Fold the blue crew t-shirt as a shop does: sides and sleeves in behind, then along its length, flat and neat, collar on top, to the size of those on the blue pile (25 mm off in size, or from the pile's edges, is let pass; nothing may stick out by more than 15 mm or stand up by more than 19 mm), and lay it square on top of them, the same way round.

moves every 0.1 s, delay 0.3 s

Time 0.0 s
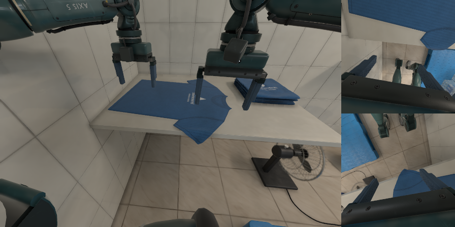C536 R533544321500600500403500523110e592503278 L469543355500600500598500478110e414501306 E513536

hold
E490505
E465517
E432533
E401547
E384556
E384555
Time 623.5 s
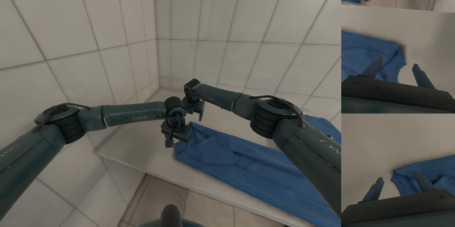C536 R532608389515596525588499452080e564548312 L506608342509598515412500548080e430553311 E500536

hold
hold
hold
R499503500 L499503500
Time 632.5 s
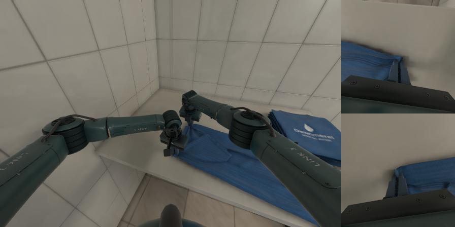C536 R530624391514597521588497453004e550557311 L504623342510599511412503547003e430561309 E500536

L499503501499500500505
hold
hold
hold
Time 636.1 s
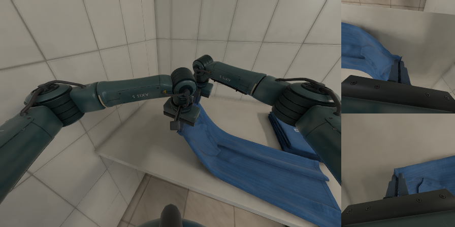C536 R534582389506594532588510453004e573536310 L507582340502597525412489546004e433537312 E500536

R498487501501500501500 L498488501
R497489501502500501500 L498489501501500501500
R498490501 L498490501
R499491501 L499491501501500501500
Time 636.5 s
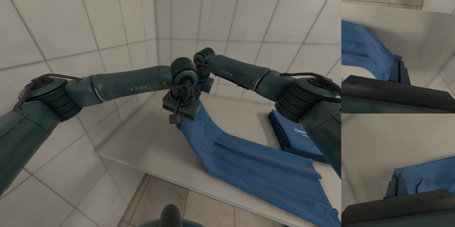C536 R533575389505594535588512453004e573533310 L506575341501596528412487546004e433534311 E500536

R499495501 L499494501501500500500
hold
hold
R500500500
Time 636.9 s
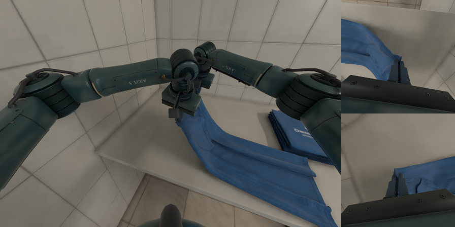C536 R532571390504593536587514454004e572532310 L506571341499596529412486546004e434532311 E500536

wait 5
R499500500
R499498500 L500498499
R500493500e501492500 L500493499e500492500
R500485500e502484500 L500485500e500484499
R500479499e501479500 L500479500e500479500
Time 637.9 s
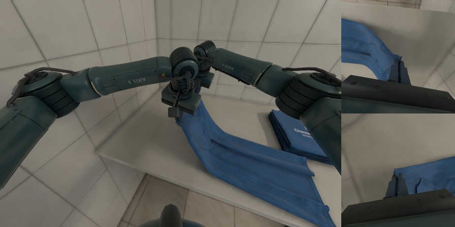C536 R532571390504593536587514454004e572532310 L506571341500596529412486546004e433531311 E500536

R500475500e500477500 L500475500e500476500
R500472500e500475500 L500472500e500474499
R500474500e500476500 L500474500e500476500
R500476500e500477500 L500476500e500477500
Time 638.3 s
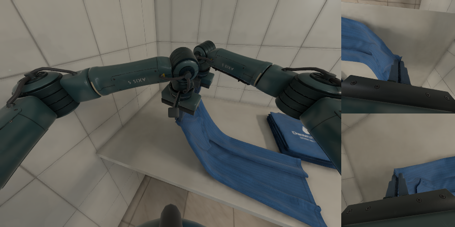C536 R532571390504593536587514454004e572530310 L506571341500596529412486546004e433530311 E500536

R500478500e501478500 L500478500e500478500
R500478500e501478500 L500479500e500478500
R500478500e501478500 L500479500e500478500
R500478500e501478500 L500478500e500478500
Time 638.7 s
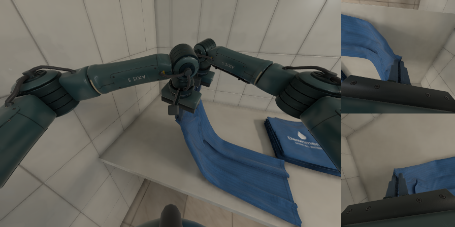C536 R532570390504593536587514454004e572530310 L506569341500596529412486546004e434529311 E500536

R500481500e501479500 L500480500e499479500
R500486500e502482500 L500486500e499482500
R500493500 L500493500
hold
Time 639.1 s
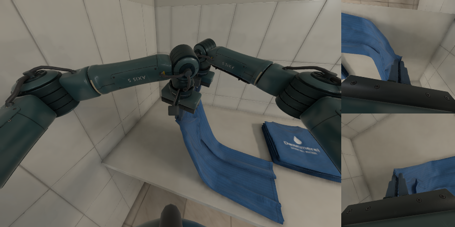C536 R532570390504593536587514454004e572530310 L506570341500596529412486546004e434530311 E500536

hold
hold
L500499499
hold
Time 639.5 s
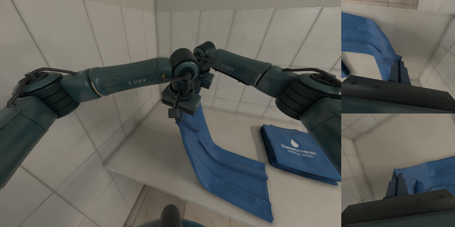C536 R532572390504593536587514453004e572532310 L506572341500596529412486546004e433532311 E500536

hold
R498497502502500501500 L497497501501501501500
R496493503503501501500 L495494502502501501500
R494491503503501501500 L494491503503500501500
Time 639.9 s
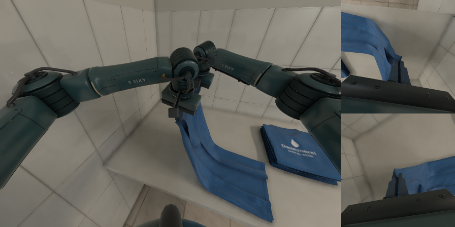C536 R532571390504593536587514454004e572532310 L506571341500596529412486546004e433531311 E500536

R492490503503500502500 L493490503504500501500
R492489504504500502500 L492489504504501502500
R492489505504501502500 L492489505504501502500
R491489505504501502500 L491490505504500502500
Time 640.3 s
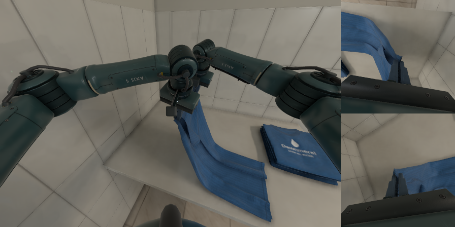C536 R530569391503592539587517453004e572531310 L504569342499595533413483546004e432529310 E500536

R490490505504500502500 L490490505503500502500
R490490505504500503500 L491490504503501503500
R492491504504501503500 L492491504503501503500
R493493504503501502500 L492493504503500502500
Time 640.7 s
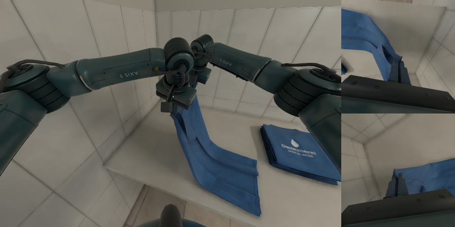C536 R526564393501589545586522454004e570529310 L500564344496592538414478545004e429527310 E500536

R494495504502500501500 L493495503502500501500
R496497502501500501500 L496497502501500501500
hold
hold
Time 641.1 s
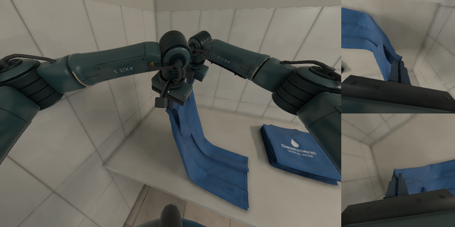C536 R522561395498587549585527454004e568528310 L496561346494591542415473545004e427525309 E500536

hold
hold
hold
hold
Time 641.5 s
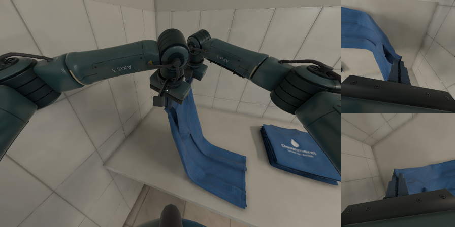C536 R522560395498587549585528455004e568528310 L496560346493590542415472545004e427524309 E500536

hold
hold
hold
hold
R500499500
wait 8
R500501500 L500501500
R500506500e500505500 L500506500e499506500
R500514500e500514500 L500514500e499514500
R500521501e501520500 L500521500e499520500
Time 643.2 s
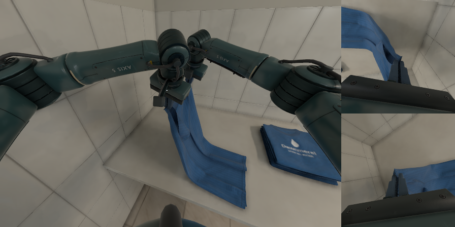C536 R522560395498587549585528455004e568528310 L496560346493590542415472545004e427525309 E500536

R500524501e502521500 L500524500e499522500
R500521500e501520500 L500521500e499520500
R500519499e501520500 L500519499e499519500
R500515500e500517500 L500515499e500517499
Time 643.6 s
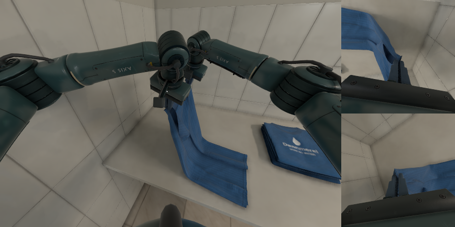C536 R522562395498587549585528455004e568530310 L496562346493590542415472545004e427527309 E500536

R500508500e498511499 L500508500e500512499
hold
hold
R500500500
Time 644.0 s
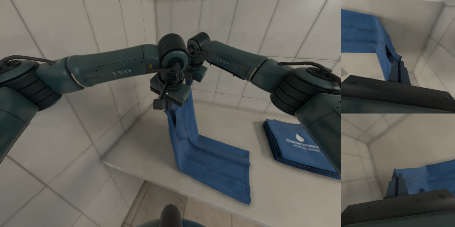C536 R522561395498587549585528455004e568529310 L496561346493590542415472545004e427525309 E500536

hold
hold
hold
hold
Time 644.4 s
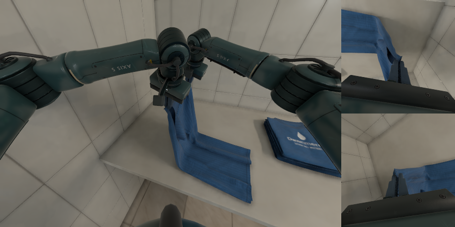C536 R522560395498587549585528455004e568528310 L496560346493590542415472545004e427524309 E500536

R504500498 L503500498
R507500495 L507500495
R510500494499499500500 L510500493499500500500
R512500494 L511500493
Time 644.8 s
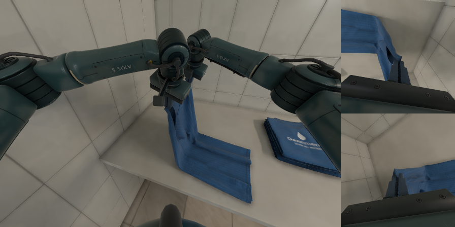C536 R522560395498587549585528455004e569528310 L496560346493590542415472545004e428524309 E500536

R513501493499500499500 L512500493499500499500
R514501492498500499500 L513500492498499499500
R514500492 L515501491
R515500492499499500500 L516501491499500500500
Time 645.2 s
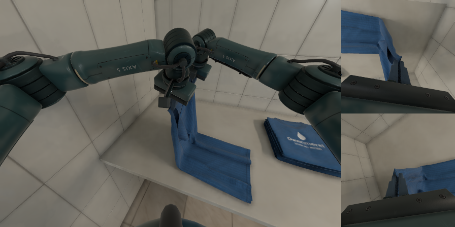C536 R526560392498587548585527455004e574528309 L500560343493591542415473545004e432524309 E500536

R516501491498500499500 L515500491499500500500
R516502491498500499500 L515500491498500499500
R516502491 L515502491498500499500e513493499
R516502491498499500500 L516503491e513488497
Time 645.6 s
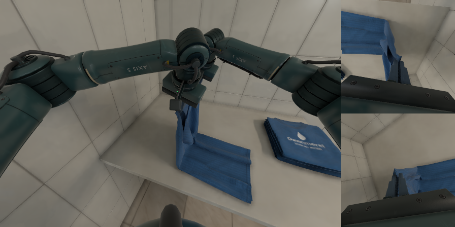C536 R533560389498589546586525455004e581528307 L507560340494592539415474545004e438523310 E500536

R516503491 L516502491499499500500e514493498
R515504492498500499500 L515504491498499499500e513499499
R514504493 L514504492
R513504493499500500500 L513504493499500500500
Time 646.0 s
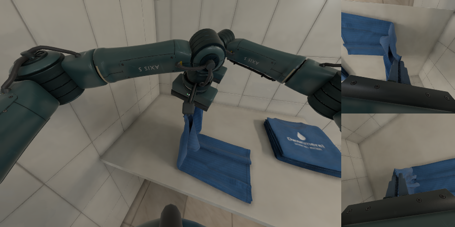C536 R540561385498590544586524455004e588529304 L514561336494593538414476546004e444521309 E500536

R513504493499500500500 L512504493499500500500
R511505493 L511505493499500499500
R509504494499499500500 L509504494499500499500
R508503495 L507503495499500500500
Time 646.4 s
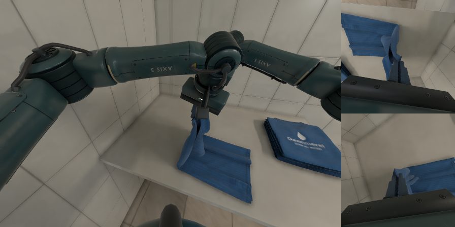C536 R546563381499591542586522455004e594530302 L520563332494593535414478545004e449521309 E500536

R504502497499500500500 L504502497499500500500
L502501499
L500500500
hold
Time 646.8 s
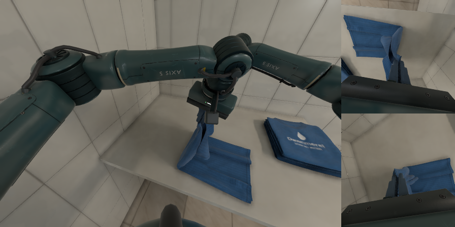C536 R550565379499591541587521455004e597531300 L524565330495594534414479546004e452521309 E500536

R501500500
hold
hold
hold
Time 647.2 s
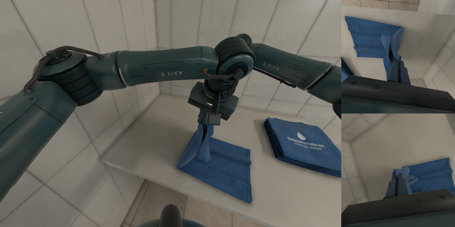C536 R550565379499591541587521455004e597531300 L524565330495594534414479546004e452522309 E500536

hold
hold
hold
hold
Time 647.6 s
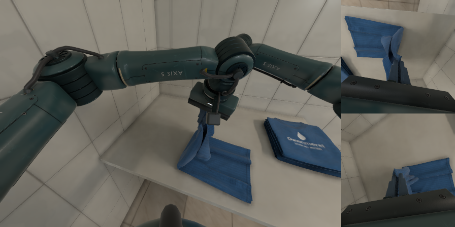C536 R550565379499591541587521455004e597531300 L524565330495594534414479546004e452522309 E500536

hold
hold
hold
hold
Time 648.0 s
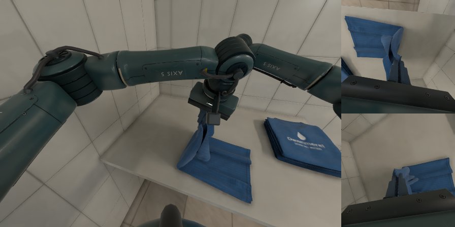C536 R550565379499591541587521455004e597531300 L524565330495594534414479546004e452522309 E500536

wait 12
R500496500e500496500 L500496500e500496500
R500489500e500489500 L500489500e500489500
R500481500e499482500 L500482500e500483500
R500476500e499479500 L500476500e501479499
R500478500e499480500 L500478500e501480500
R500480500e500481500 L500480500e500481500
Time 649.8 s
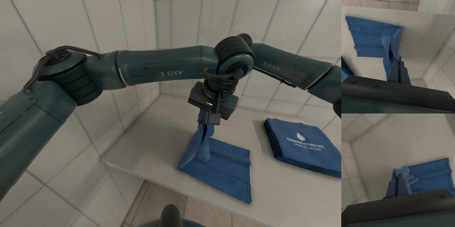C536 R550564379499591541587521455004e597530300 L524564330495594534414479546004e452520309 E500536

R500481500e500482500 L500481500e500481500
R500482500e500482500 L500482500e500481500
R500482500e500481500 L500482499e500481500
R500485500e501483500 L500485499e500483501
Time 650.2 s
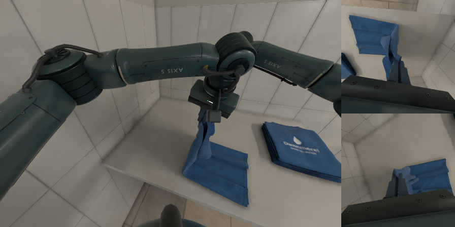C536 R550563379499591541587521455004e596529300 L524563330495594534414479546004e452520308 E500536

R500492500e501489500 L500492500e500489501
hold
hold
hold
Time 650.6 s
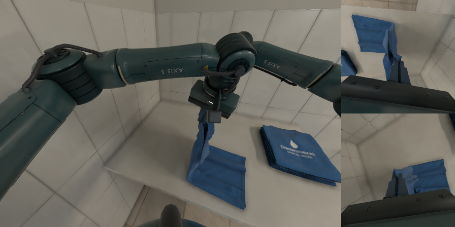C536 R550564379499591541587521455004e597531300 L524564330495594534413479546004e452521309 E500536

hold
hold
hold
hold
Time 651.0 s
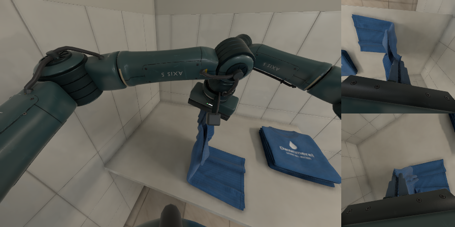C536 R550565379499591541587521455004e597531300 L524565330495594534414479546004e452522309 E500536

R500496500 L499497500
R499493500 L499493500
R499491500 L499491501500500501500
R499490500 L499490501
